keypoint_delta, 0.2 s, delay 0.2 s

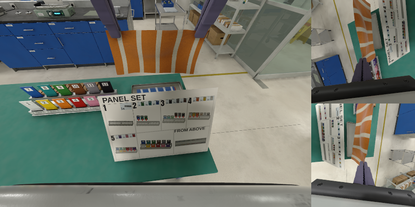R 113 102 312, -1 88 47, -1 -47 88, 2. L -102 102 312, -1 88 47, 1 47 -88, 2. Base. Head 0 52. Camera 538, 0 79 62, 100 0 0

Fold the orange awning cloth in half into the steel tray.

R520505550496498504495502496 L520505541495497505494501497 B500500500
